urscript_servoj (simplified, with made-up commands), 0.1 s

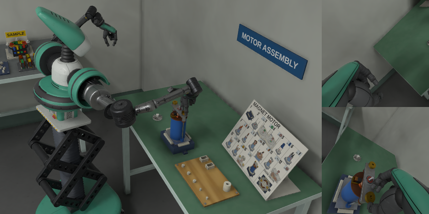R joints 69 99 -50 84 127 -87 -66, 381 -523 239, 2 -1 -100, 56 83 1, 29, tips 13 24 125, 24 68 125, 6 68 125, -10 40 66, -21 39 60. L joints 84 58 -35 123 -94 101 -146, 409 183 339, -1 0 -100, -91 42 1, 8, tips 15 -31 124, 15 -63 126, 7 -44 74, -10 -40 66, -22 -39 59. Torso joints 260. Base. Camera -630 -1512 1161, 55 64 -54, 77 -64 3
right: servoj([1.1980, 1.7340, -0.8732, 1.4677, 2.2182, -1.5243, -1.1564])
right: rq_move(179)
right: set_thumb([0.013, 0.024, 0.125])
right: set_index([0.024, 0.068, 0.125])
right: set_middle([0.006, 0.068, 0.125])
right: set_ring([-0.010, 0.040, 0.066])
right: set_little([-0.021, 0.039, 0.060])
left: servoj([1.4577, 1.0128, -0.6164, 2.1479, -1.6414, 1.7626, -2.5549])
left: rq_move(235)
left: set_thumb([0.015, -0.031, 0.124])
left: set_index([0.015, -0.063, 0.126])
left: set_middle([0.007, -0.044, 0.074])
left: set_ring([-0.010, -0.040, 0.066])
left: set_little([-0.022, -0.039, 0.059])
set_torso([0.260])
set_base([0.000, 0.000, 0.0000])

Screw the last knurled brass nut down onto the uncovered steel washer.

right: servoj([1.1937, 1.7400, -0.8745, 1.4741, 2.2171, -1.5266, -1.1377])
right: rq_move(199)
right: set_thumb([0.014, 0.028, 0.124])
right: set_index([0.024, 0.063, 0.125])
right: set_middle([0.006, 0.064, 0.125])
right: set_ring([-0.010, 0.040, 0.065])
left: servoj([1.4560, 1.0156, -0.6146, 2.1487, -1.6399, 1.7613, -2.5561])
left: rq_move(236)
left: set_index([0.015, -0.062, 0.125])
left: set_little([-0.021, -0.039, 0.059])
set_base([0.000, 0.000, -0.0006])
